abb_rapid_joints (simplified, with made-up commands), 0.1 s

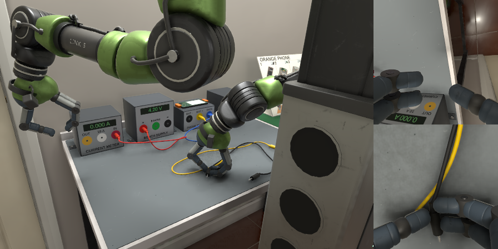R joints -72 -22 93 -35 -38 -127, 207 27 -1, 4 4 -100, -76 -65 -5, 5, tips 0 -13 128, 12 6 130, -12 11 130. L joints 31 -12 113 -12 -81 -135, 358 368 143, 0 -32 -95, 27 91 -31, 26, tips 0 22 129, 12 -21 130, -12 -21 131. Torso joints 825. Base. Camera -267 402 392, 78 -49 -38, -53 -85 1
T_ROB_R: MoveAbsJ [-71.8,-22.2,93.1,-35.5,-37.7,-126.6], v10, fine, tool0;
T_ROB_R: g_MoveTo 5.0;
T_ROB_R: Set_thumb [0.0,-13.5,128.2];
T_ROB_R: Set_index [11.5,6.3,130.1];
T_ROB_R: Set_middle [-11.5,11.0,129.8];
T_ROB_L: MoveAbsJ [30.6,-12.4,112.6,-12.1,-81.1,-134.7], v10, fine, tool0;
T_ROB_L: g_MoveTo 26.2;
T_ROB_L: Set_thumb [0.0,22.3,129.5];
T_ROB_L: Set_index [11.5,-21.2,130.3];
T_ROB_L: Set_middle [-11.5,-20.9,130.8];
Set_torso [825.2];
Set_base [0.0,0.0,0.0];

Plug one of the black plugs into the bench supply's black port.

T_ROB_R: MoveAbsJ [-71.8,-22.2,93.2,-35.4,-37.7,-126.7], v10, fine, tool0;
T_ROB_R: g_MoveTo 0.0;
T_ROB_R: Set_thumb [0.0,-7.0,124.9];
T_ROB_R: Set_index [11.5,1.2,127.3];
T_ROB_R: Set_middle [-11.5,6.0,127.7];
T_ROB_L: g_MoveTo 26.5;
T_ROB_L: Set_thumb [0.0,22.3,129.7];
T_ROB_L: Set_index [11.5,-21.3,130.2];
T_ROB_L: Set_middle [-11.5,-20.8,130.8];
Set_base [0.2,0.1,0.0];
